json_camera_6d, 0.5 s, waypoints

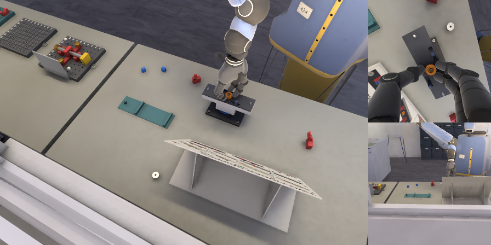R 169 -111 968, 5 49 87, 82 -51 25, 23, tips 0 -23 176, 15 23 178, -15 21 177. Base. Camera 1746, -6 -52 -85
{"arm": {"position": [0.169, -0.111, 0.968], "rotation": [-0.568, -0.704, 0.426, 0.822, -0.515, 0.245], "gripper": 0.023, "thumb": [0.000, -0.023, 0.176], "index": [0.015, 0.023, 0.178], "middle": [-0.015, 0.021, 0.177]}, "base": [0.000, 0.000, 0.000]}

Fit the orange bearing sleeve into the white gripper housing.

{"arm": {"position": [0.169, -0.112, 0.966], "rotation": [-0.568, -0.705, 0.425, 0.822, -0.515, 0.245], "gripper": 0.029, "thumb": [0.000, -0.026, 0.176], "index": [0.015, 0.025, 0.178], "middle": [-0.015, 0.025, 0.178]}, "base": [0.000, 0.000, 0.000]}
